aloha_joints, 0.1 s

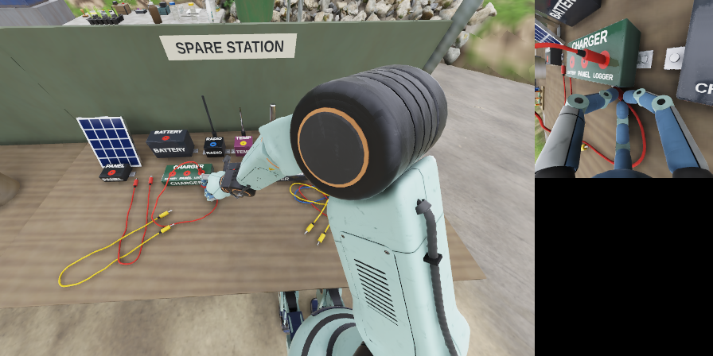R joints -35 26 115 136 19 20, 430 409 16, 38 62 -68, -36 -58 -73, 9, tips 0 -18 147, 9 3 144, -10 3 144. Torso joints 141. Base. Head -3 54. Camera 57 207 581, 58 -3 -81, -5 -100 0
[-0.606, 0.449, 2.016, 2.375, 0.329, 0.356, 0.06, 0.000, -0.018, 0.147, 0.009, 0.003, 0.144, -0.010, 0.003, 0.144, 0.141, 0.000, 0.000, 0.000, -0.050, 0.949]

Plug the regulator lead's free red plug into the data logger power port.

[-0.602, 0.410, 2.036, 2.328, 0.317, 0.401, 0.19, 0.000, -0.018, 0.147, 0.021, 0.014, 0.148, -0.019, 0.013, 0.147, 0.141, 0.000, 0.000, 0.000, -0.052, 0.947]
